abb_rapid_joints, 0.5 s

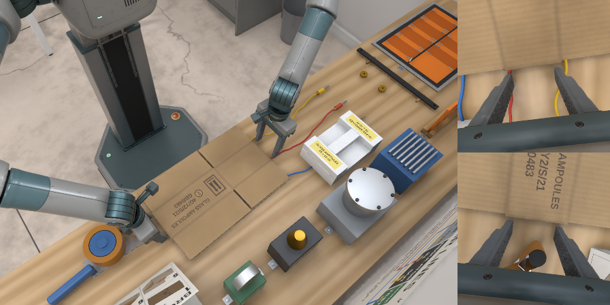R joints 87 41 -124 94 -86 45 -44, 592 -244 20, -1 21 -98, 100 4 0, 70. L joints 87 37 -123 99 -96 51 -23, 574 206 19, 0 -10 -99, -100 -4 1, 70. Torso joints 791. Base. Camera 981 -294 1053, -39 32 -87, 61 79 2
T_ROB_R: MoveAbsJ [87.5,41.5,-124.1,94.4,-85.5,45.4,-43.6], vmax, fine, tool0;
T_ROB_R: g_MoveTo 70.1;
T_ROB_L: MoveAbsJ [87.1,36.6,-123.2,99.3,-96.3,50.7,-23.0], vmax, fine, tool0;
T_ROB_L: g_MoveTo 69.8;
Set_torso [791.4];
Set_base [0.0,0.0,0.0];

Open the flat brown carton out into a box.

T_ROB_R: MoveAbsJ [86.6,41.1,-124.1,93.7,-86.0,44.7,-43.5], vmax, fine, tool0;
T_ROB_L: MoveAbsJ [86.3,36.3,-123.3,98.9,-97.3,50.0,-22.7], vmax, fine, tool0;
Set_base [0.1,-0.1,0.0];
